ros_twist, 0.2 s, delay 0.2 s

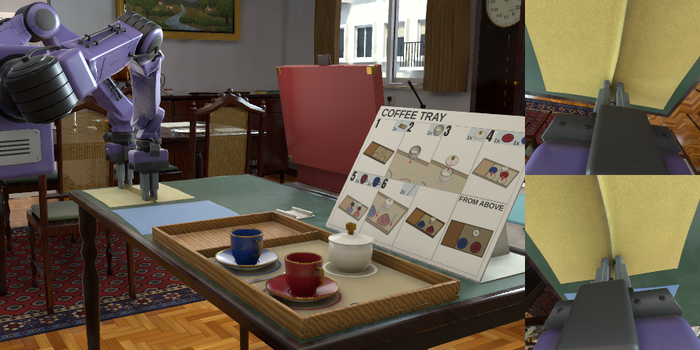R 503 59 13, 0 0 -100, 97 -23 0, 12. L 549 245 13, 0 0 -100, -97 23 0, 13. Base. Camera -433 -1271 342, 71 69 -17, 70 -72 0

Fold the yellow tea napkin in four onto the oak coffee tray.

right_twist: {linear: {x: 0.000, y: 0.000, z: 0.000}, angular: {x: 0.00, y: 0.00, z: 0.00}}
right_gripper: {position: 0.005}
left_twist: {linear: {x: 0.000, y: 0.000, z: 0.000}, angular: {x: 0.00, y: 0.00, z: 0.00}}
left_gripper: {position: 0.006}
cmd_vel: {linear: {x: 0.000, y: 0.000}, angular: {z: 0.00}}
